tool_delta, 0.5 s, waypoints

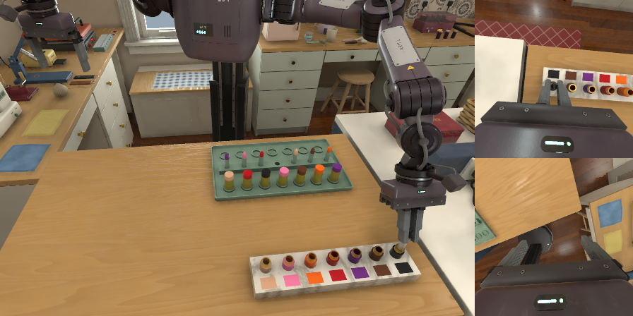R -443 316 718, 0 100 0, -98 0 18, 110. L 366 519 345, 6 88 -48, -99 0 -12, 12. Base. Camera 1500, 1 66 75, 100 -1 0

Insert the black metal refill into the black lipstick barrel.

R500500500 L487499523500500500488 B500500500
